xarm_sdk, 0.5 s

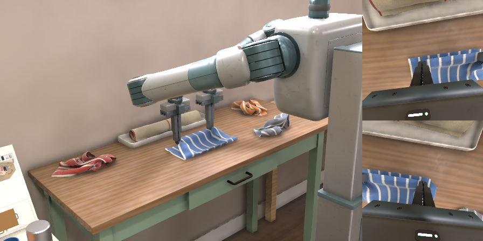R 643 -79 909, 0 1 -100, -1 -100 -1, 3. L 644 116 910, 0 0 -100, -1 -100 0, 3. Base. Camera -718 1181 1622, 73 -59 -34, -64 -77 -4
right.set_servo_cartesian([642.9, -79.3, 909.3, -179.5, 0.1, -0.4])
right.set_gripper_position(22)
left.set_servo_cartesian([644.0, 116.4, 910.4, 179.9, -0.2, -0.4])
left.set_gripper_position(21)
base.move(0.0, 0.0, 0.0)

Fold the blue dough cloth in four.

right.set_servo_cartesian([643.2, -79.5, 899.1, -179.9, 0.1, -0.4])
right.set_gripper_position(32)
left.set_servo_cartesian([644.1, 116.1, 899.0, 180.2, -0.2, -0.3])
left.set_gripper_position(33)
